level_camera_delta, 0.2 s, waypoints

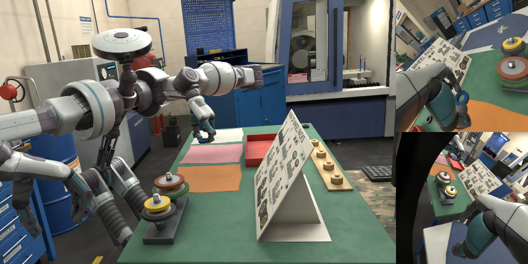R -328 320 581, -1 100 -1, 80 1 60, 58, tips 21 18 154, 30 97 155, 6 97 155. L -14 365 1133, 2 100 -3, -54 4 84, 20, tips 25 -30 134, 26 -85 135, 9 -56 79. Base. Camera 546, -3 28 96, 99 11 0

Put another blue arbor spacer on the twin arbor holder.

R500500500500500500501t500500500i500500500m500500500 L472500468499503501485t500497499i501504499m500500500 B500500500
